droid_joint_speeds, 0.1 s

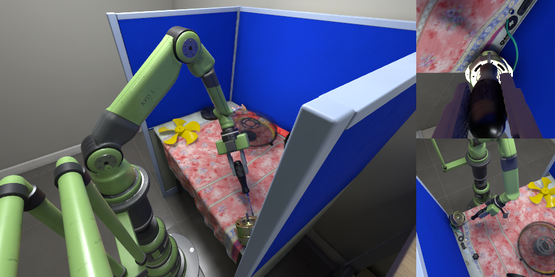R joints -2 45 110 -74 63 168, 364 -149 140, -12 -68 -72, 71 -57 41, 31. Camera 47 -410 646, 42 63 -65, 83 -56 0

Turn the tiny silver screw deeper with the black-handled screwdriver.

[-0.06, 0.02, -0.18, 0.21, 0.22, -0.55, 1.00]
